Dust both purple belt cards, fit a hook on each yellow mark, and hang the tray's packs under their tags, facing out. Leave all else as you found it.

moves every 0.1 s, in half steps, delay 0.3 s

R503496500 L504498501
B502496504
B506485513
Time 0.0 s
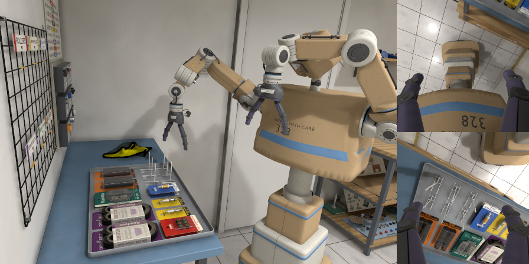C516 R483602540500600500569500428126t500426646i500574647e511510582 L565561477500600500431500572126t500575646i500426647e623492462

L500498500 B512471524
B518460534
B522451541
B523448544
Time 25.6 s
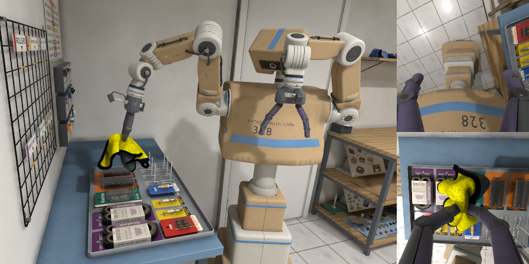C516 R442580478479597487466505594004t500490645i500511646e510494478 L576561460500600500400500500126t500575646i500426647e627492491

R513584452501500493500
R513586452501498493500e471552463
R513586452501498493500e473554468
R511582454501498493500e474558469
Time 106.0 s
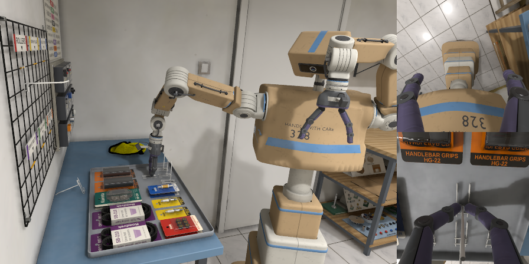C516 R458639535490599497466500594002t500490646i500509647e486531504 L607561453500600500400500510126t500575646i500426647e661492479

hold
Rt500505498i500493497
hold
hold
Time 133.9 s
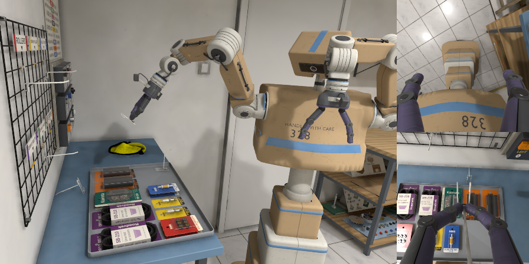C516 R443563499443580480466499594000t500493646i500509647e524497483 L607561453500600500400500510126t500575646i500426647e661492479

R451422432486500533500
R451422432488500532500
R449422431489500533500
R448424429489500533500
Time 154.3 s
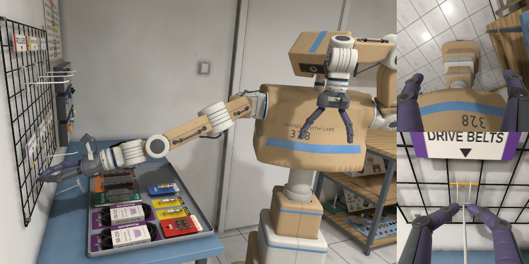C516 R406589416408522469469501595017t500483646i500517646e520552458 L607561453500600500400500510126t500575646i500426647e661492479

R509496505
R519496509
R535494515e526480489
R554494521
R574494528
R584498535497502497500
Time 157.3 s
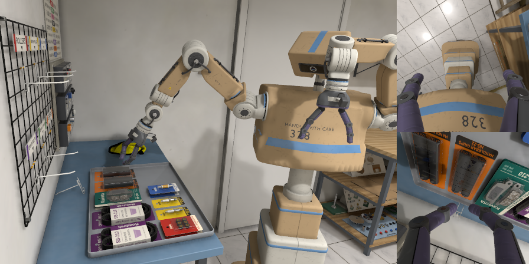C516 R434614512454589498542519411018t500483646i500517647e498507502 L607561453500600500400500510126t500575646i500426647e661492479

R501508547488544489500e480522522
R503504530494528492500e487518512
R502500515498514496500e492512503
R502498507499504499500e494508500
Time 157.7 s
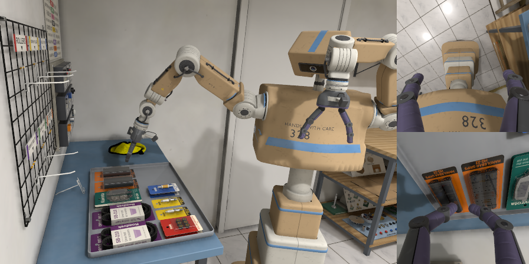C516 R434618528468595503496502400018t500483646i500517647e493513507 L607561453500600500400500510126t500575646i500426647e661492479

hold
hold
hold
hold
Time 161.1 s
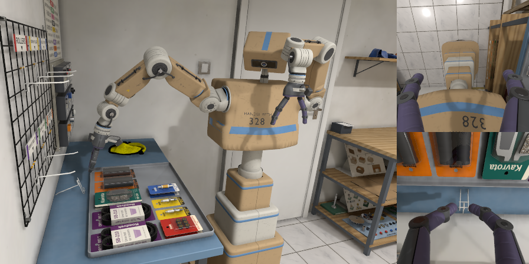C516 R402619497472596491532500405018t500483646i500517647e465516504 L594561503500600500406500466126t500575646i500426647e632492550

R459518485
R475528492
R490532499
R499532501
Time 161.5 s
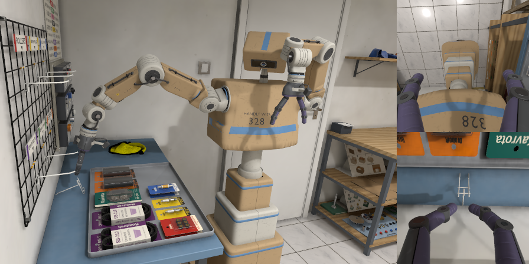C516 R390621492473596491531500405018t500483646i500517647e458525507 L594561503500600500406500466126t500575646i500426647e632492550

R501524501
R501514501
R503504503
R503500503499498501500
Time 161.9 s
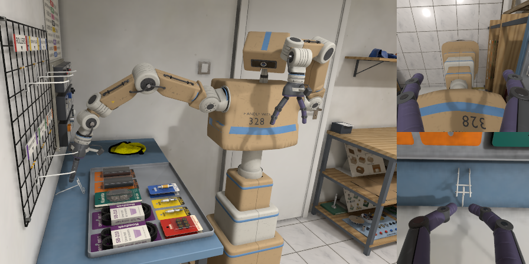C516 R388629491473596491531500405018t500483646i500517647e456531507 L594561503500600500406500466126t500575646i500426647e632492550

hold
R502496504
R502498504
R500506503
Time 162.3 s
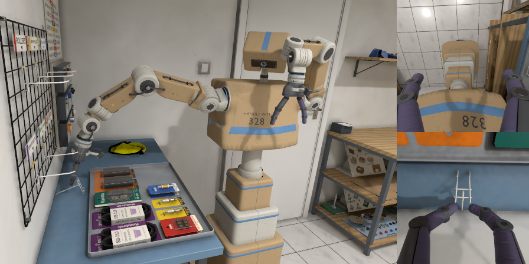C516 R388630491472596491532500405018t500483646i500517647e455531507 L594561503500600500406500466126t500575646i500426647e632492550

R500516503
R499522504500502500500
R499524504
R502520504
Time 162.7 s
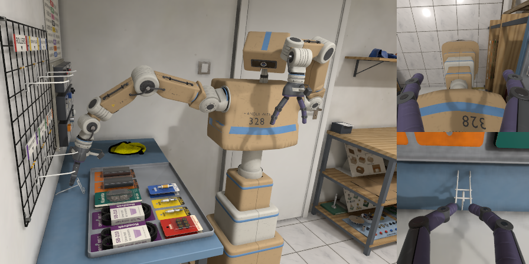C516 R388632491472595490532500405018t500483646i500517647e455533507 L594561503500600500406500466126t500575646i500426647e632492550

R503510503
hold
hold
hold
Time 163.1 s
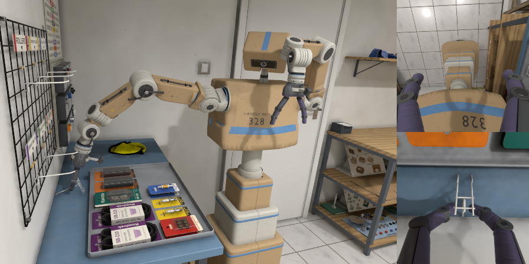C516 R387637491472596491531500405018t500483646i500517647e454536508 L594561503500600500406500466126t500575646i500426647e632492550

R501496501t500505500i500494500
R500498500
Rt500505500i500494500
Rt500505500i500494500
Rt500505500i500494500
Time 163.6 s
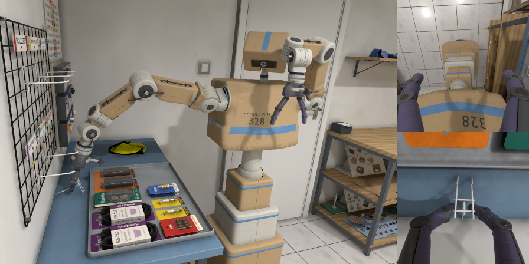C516 R387638491472596491531500405010t500486646i500513647e453537508 L594561503500600500406500466126t500575646i500426647e632492550

Rt500505500i500494500
Rt500501500i500497499
Rt500503498i500494497
Rt500502498i500496497
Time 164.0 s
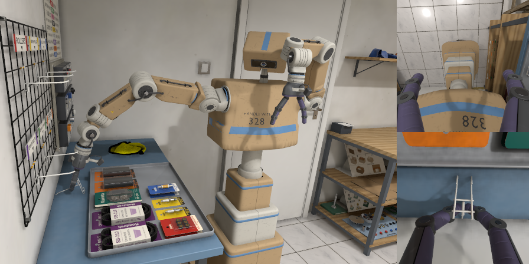C516 R387638491472596491531500405000t500491647i500508648e453537508 L594561503500600500406500466126t500575646i500426647e632492550

Rt500501500i500499500
Rt500499501i500502501
Rt500497501i500504501
Rt500495500i500506500
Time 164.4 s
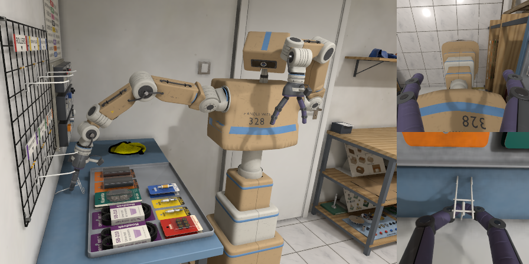C516 R387638491472596491531500405000t500491646i500507647e453537508 L594561503500600500406500466126t500575646i500426647e632492550

Rt500491499i500510499
Rt500494499i500507499
hold
Ri500501500
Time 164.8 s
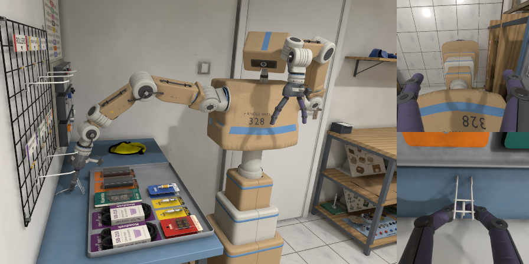C516 R387638491472596491531500405011t500485647i500513647e453537508 L594561503500600500406500466126t500575646i500426647e632492550

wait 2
Rt500505500i500495500
R500494503
Rt500505500i500495500
Rt500505500i500495500
Rt500505500i500495500
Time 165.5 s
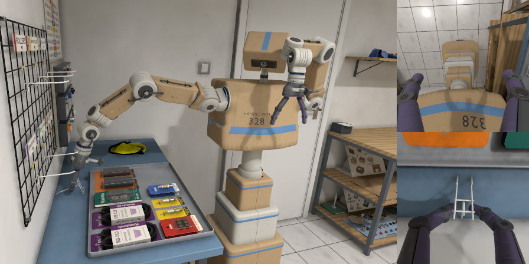C516 R387638491472596491531500405014t500485646i500515647e453537508 L594561503500600500406500466126t500575646i500426647e632492550

Rt500505500i500494500
Rt500505500i500494500
Rt500502499i500496498
Rt500502498i500495497
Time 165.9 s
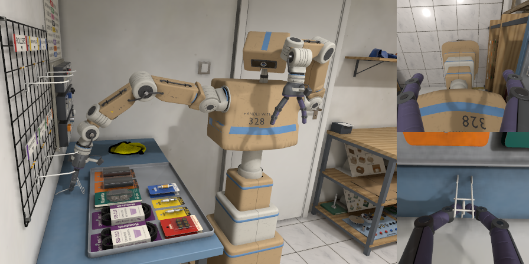C516 R387637491472596491531500405003t500490646i500510647e453537508 L594561503500600500406500466126t500575646i500426647e632492550

hold
Rt500505499i500494498
Rt500505499
hold
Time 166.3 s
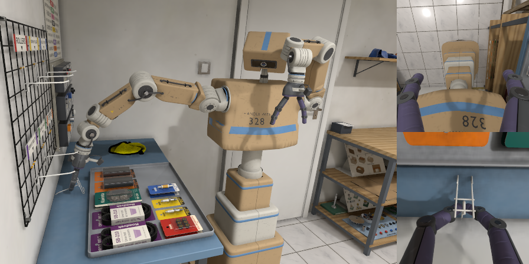C516 R387637491472596491531500405000t500492646i500508647e453537508 L594561503500600500406500466126t500575646i500426647e632492550

hold
R503494503
R503490503
R502484504
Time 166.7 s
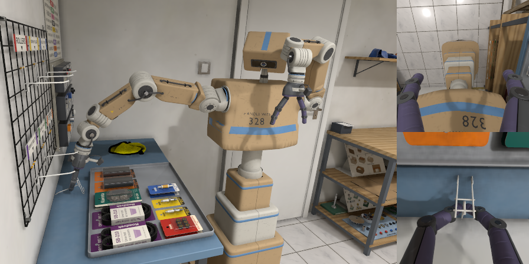C516 R387637491472596491531500405000t500493646i500508647e453537508 L594561503500600500406500466126t500575646i500426647e632492550

R503478505
R510474506
R520472507
R533476514
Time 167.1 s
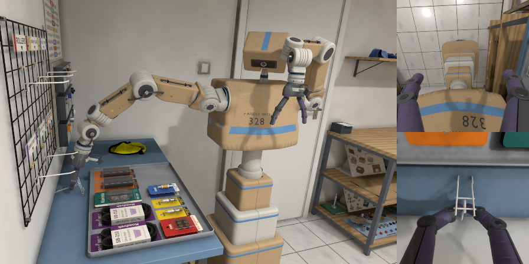C516 R387636491472595491531500405000t500493646i500508647e454535508 L594561503500600500406500466126t500575646i500426647e632492550

R545476519
R557478524
R565480526
R570480530501496499500
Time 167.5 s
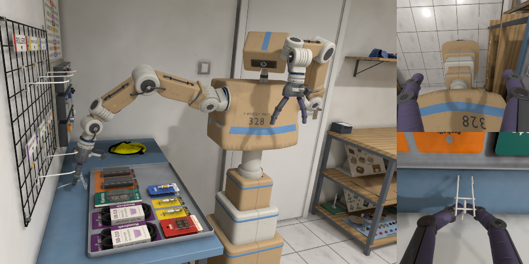C516 R392631493472595490531500405000t500493646i500508647e458527505 L594561503500600500406500466126t500575646i500426647e632492550

R571478531503490497500
R576480535504478496500
R575484539505462494500
R572488545507442493500
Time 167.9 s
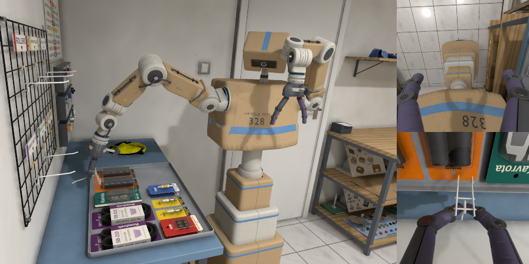C516 R404627497471595490532500405000t500493646i500508647e464520502 L594561503500600500406500466126t500575646i500426647e632492550

R574490549508426491500
R574492552508418491500e491494516
R574494552504414493500
R575498554501412493500
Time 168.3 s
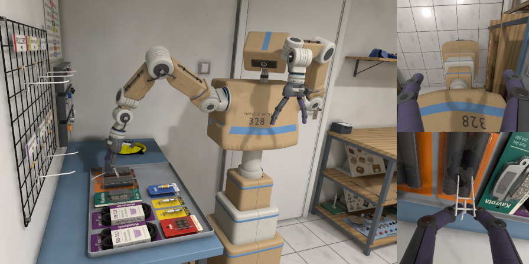C516 R422624506479597486563502422000t500493646i500508647e469513501 L594561503500600500406500466126t500575646i500426647e632492550

R575500554498412493500
R574500552494414495500e471534509
R571502550490414496500e467540510
R564508546490424499500
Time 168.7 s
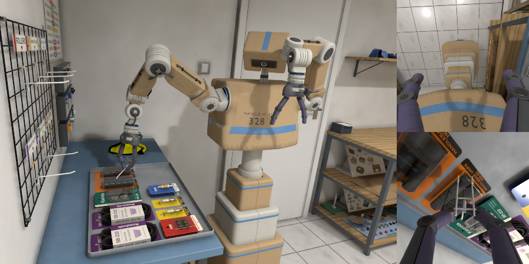C516 R438624517494598480596500474000t500493646i500508647e466514505 L594561503500600500406500466126t500575646i500426647e632492550

R555514538490436499500
R537524528493456499500
R524532518494472498500
R512532511
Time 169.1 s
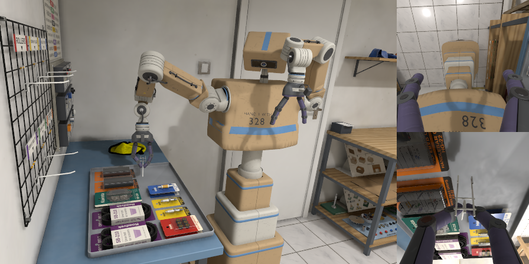C516 R451625525507597476597499526000t500493646i500508647e460520507 L594561503500600500406500466126t500575646i500426647e632492550

R504530504
R501522501
R500514503
R502506504e497516495
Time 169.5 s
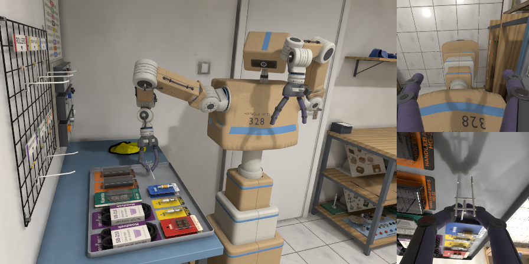C516 R457632529515595474588500547000t500493646i500508647e454528511 L594561503500600500406500466126t500575646i500426647e632492550

R500502503e499516492
R500500503
hold
R503496503499500501500
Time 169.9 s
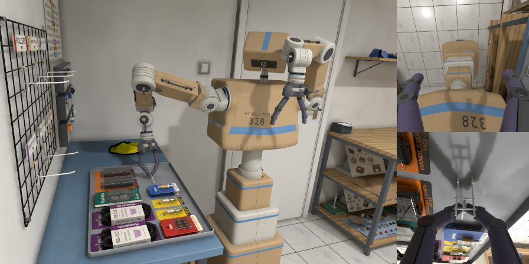C516 R457635529514596474588499547000t500493646i500508647e453531511 L594561503500600500406500466126t500575646i500426647e632492550

hold
hold
R500498503
hold
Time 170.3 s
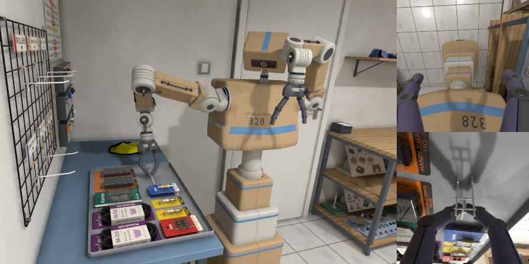C516 R457636529514595474588500547000t500493646i500508647e453531511 L594561503500600500406500466126t500575646i500426647e632492550

Rt500502499i500496499
Rt500499500i500499500
Rt500498500i500502500
Rt500496500i500504500
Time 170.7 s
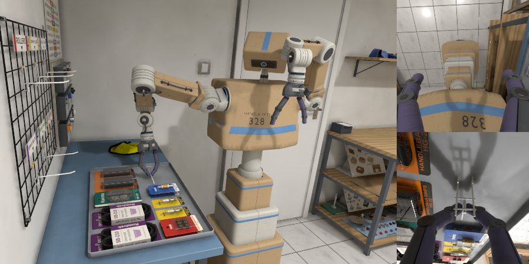C516 R457636529514595474588500547000t500493646i500508647e453531511 L594561503500600500406500466126t500575646i500426647e632492550

Rt500490499i500510499
Rt500489499i500511499
Rt500492500i500508500
Rt500497500
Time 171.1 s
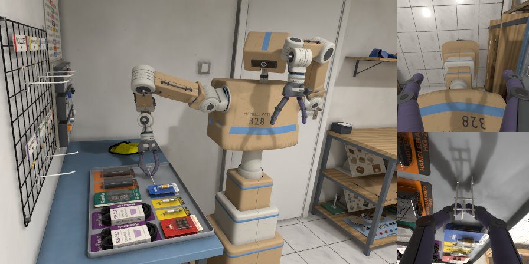C516 R457636529514595474588500547006t500489646i500511647e453531511 L594561503500600500406500466126t500575646i500426647e632492550

Ri500501500
hold
hold
hold
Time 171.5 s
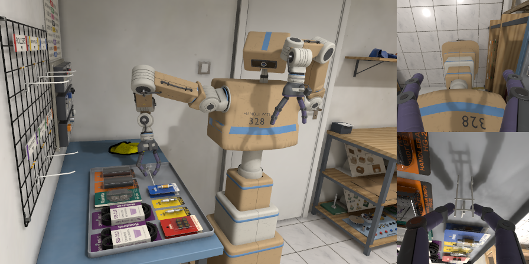C516 R457636529514595474588500547024t500479646i500520647e453531511 L594561503500600500406500466126t500575646i500426647e632492550

hold
hold
R500498503
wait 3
R503492503t500501500i500496499
R501486501t500503499i500494498
R503474500t500501500i500497499
R503464497t500503499i500497499
R502454494501498501500t500500501i500500501
R501450496506500502500t500502500i500497500
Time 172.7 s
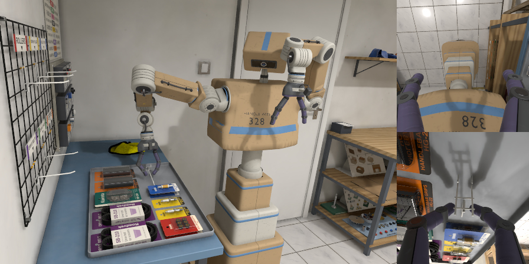C516 R457634529514596474588500547018t500481645i500516646e454530510 L594561503500600500406500466126t500575646i500426647e632492550

R494462495513500506500t500498501i500502501
R486482495522500511500t500500501i500502501
R480502493534500516500
R475518492542500522500t500501500
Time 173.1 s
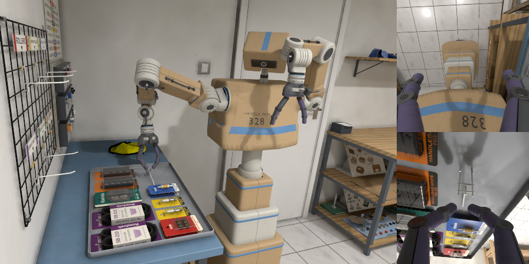C516 R457625527512597477588500547016t500482646i500515646e461522504 L594561503500600500406500466126t500575646i500426647e632492550

R481522491545502524500
R488516492548502527500
R498508493551502527500
R508500494550500525500
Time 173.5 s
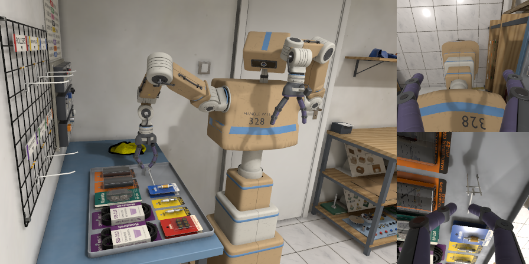C516 R453626526502600498588499547018t500482647i500517647e472520493 L594561503500600500406500466126t500575646i500426647e632492550

R518490497550500525500
R524482500548500527500
R526476501547502526500
R526476504541502523500
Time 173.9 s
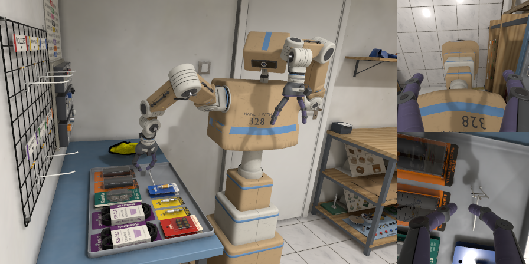C516 R452629525482591537589499546018t500482646i500517647e504531474 L594561503500600500406500466126t500575646i500426647e632492550

R522488509532500518500
R515502510525500511500
R506516511516502506500
R499524510
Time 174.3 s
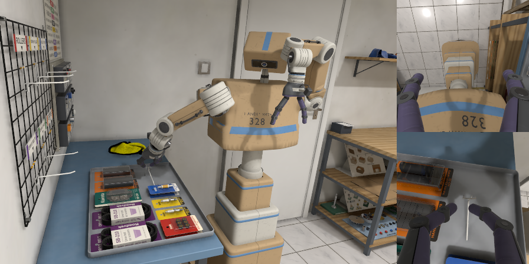C516 R456624526467570564589500545018t500482646i500517647e526542471 L594561503500600500406500466126t500575646i500426647e631492550

R498522509
R501514508e489508498
R502506504
hold
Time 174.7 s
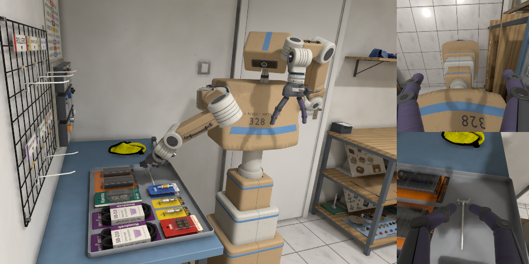C516 R457628528465562570589500545018t500482646i500517647e526549471 L594561503500600500406500466126t500575646i500426647e631492550

hold
hold
R500506503
R500518503
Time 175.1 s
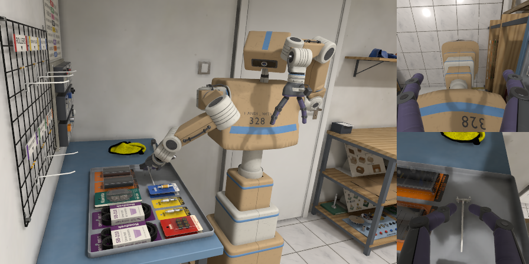C516 R457630528465562570589500545018t500482646i500517647e526549471 L594561503500600500406500466126t500575646i500426647e632492550

R500524503
R500528503499498501500
R502520504
R501510501
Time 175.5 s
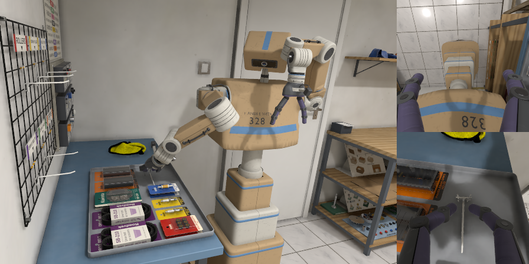C516 R457632528465562570589500545018t500482646i500517647e525551470 L594561503500600500406500466126t500575646i500426647e632492550

R501502501500500500500
hold
hold
Rt500505500i500495500
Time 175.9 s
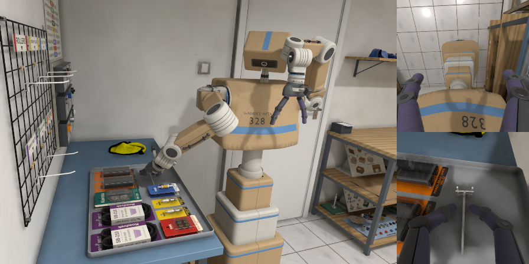C516 R457637528464562570589500545018t500482646i500517647e525555471 L594561503500600500406500466126t500575646i500426647e632492550

R503498503
Rt500505500i500494500
Rt500505500i500494500
R500496503t500505500i500494500
Rt500505500i500494500
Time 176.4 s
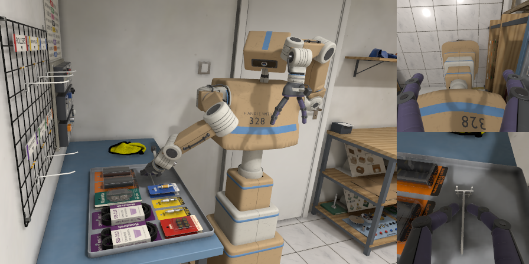C516 R457637528464562570589500545010t500487646i500513647e525555471 L594561503500600500406500466126t500575646i500426647e632492550

Rt500502499i500497499
Rt500503498i500494497
Rt500502499i500496498
Rt500501500i500499500
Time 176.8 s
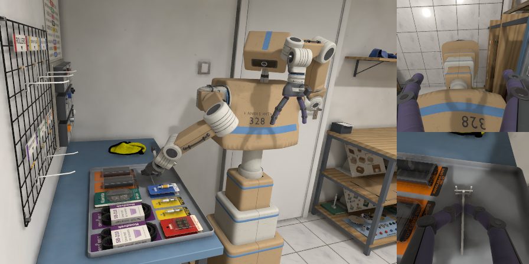C516 R457637528464562570589500545000t500492647i500508648e525555471 L594561503500600500406500466126t500575646i500426647e632492550

Rt500499501i500502501
Rt500497501i500504501
Rt500495500i500506500
Rt500491499i500509499
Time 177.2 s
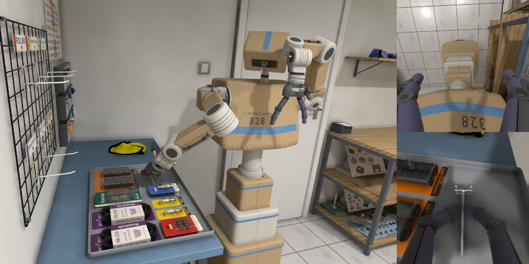C516 R457637528464562570589500545000t500491647i500508647e525555471 L594561503500600500406500466126t500575646i500426647e632492550

Rt500494499
Ri500504500
Ri500501500
hold
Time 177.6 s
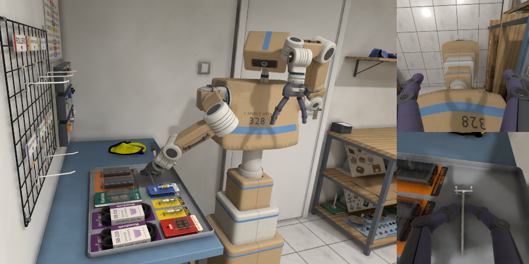C516 R457637528464562570589500545016t500483646i500516647e525555471 L594561503500600500406500466126t500575646i500426647e632492550

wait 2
Rt500505500i500495500
R501494501
Rt500505500i500494500
Rt500505500i500494500
Rt500505500i500494500
Rt500505500i500494500
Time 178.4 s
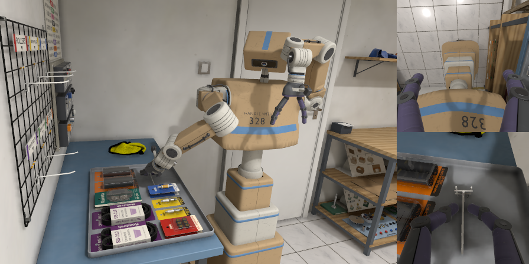C516 R457636528464562570589500545010t500487646i500513647e525555471 L594561503500600500406500466126t500575646i500426647e632492550

Rt500501500i500497499
Rt500503498i500494497
hold
R502494504t500505498i500494497
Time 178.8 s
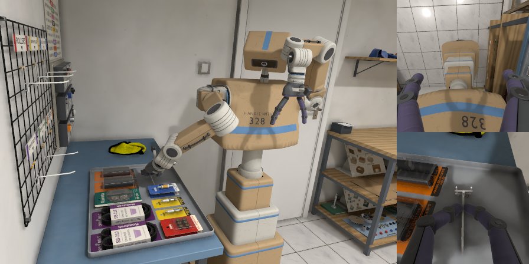C516 R457636528464562570589500545001t500491646i500509648e525555471 L594561503500600500406500466126t500575646i500426647e632492550

R502490504i500494498
R501478501
R501466501
R502452504
